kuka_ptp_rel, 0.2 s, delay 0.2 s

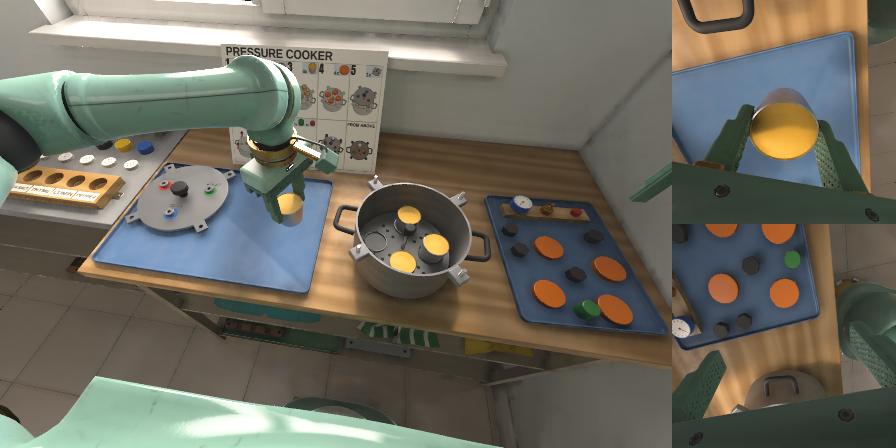R joints 87 77 -63 113 -135 132 77, 419 -400 1029, 0 1 -100, -100 -1 0, 110. L joints 95 38 -89 110 121 -108 -10, 458 142 939, 0 0 -100, -89 45 -1, 52. Torso joints 291. Base. Head 8 54. Camera 158 10 1316, 58 8 -81, 14 -99 0

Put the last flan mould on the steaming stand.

L: PTP_REL {A1 1.98, A2 -8.81, A3 -1.00, A4 -7.07, A5 1.16, A6 0.77, A7 6.17}
L: GRIP(42.5)
